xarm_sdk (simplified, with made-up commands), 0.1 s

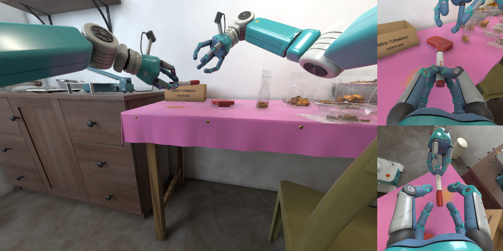R 560 -361 169, 19 76 -62, 89 -40 -23, 42, tips 0 -28 123, 28 0 123, 0 28 123, -29 0 123. L 571 -256 107, 12 -94 -31, -68 -31 67, 8, tips 0 5 122, 5 0 123, 0 -17 122, -17 0 122. Camera 160 -50 91, 80 -51 -30, -54 -84 0
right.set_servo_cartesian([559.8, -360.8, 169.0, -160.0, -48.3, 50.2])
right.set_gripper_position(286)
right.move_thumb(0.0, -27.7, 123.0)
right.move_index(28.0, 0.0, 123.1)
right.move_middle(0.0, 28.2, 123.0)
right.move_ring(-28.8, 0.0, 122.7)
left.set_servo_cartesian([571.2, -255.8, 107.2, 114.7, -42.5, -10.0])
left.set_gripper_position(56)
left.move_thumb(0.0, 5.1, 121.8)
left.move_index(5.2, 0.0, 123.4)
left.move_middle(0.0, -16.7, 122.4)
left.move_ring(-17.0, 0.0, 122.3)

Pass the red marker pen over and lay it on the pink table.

right.set_servo_cartesian([552.7, -361.6, 176.3, -156.1, -46.2, 39.9])
right.set_gripper_position(288)
right.move_thumb(0.0, -27.8, 123.0)
right.move_index(27.4, 0.0, 123.2)
right.move_middle(0.0, 27.6, 123.0)
right.move_ring(-27.9, 0.0, 122.7)
left.set_servo_cartesian([573.3, -255.5, 101.3, 116.5, -41.9, -4.2])
left.set_gripper_position(0)
left.move_thumb(0.0, -10.1, 110.9)
left.move_index(-21.1, 0.0, 103.0)
left.move_middle(0.0, 7.3, 108.3)
left.move_ring(7.5, 0.0, 107.7)
